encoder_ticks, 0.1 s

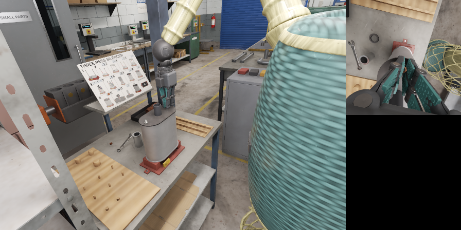R joints 159 25 5 132 -45 -37 145, 540 -288 263, 0 0 -100, -94 34 0, 8. Torso joints 749. Base. Camera 240 414 627, 32 -81 -49, -94 -33 -7
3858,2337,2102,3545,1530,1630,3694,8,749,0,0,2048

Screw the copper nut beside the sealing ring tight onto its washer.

3857,2340,2105,3544,1527,1627,3683,0,749,0,0,2048
